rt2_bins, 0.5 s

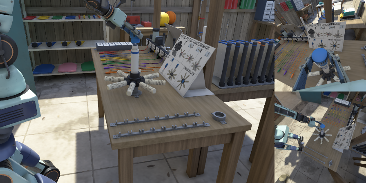R 653 52 327, 81 -3 -59, -4 -100 0, 53. Base. Camera -94 -804 534, 61 68 -42, 75 -66 2

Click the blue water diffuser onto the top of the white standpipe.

0 128 127 106 128 128 128 175 128 128 128
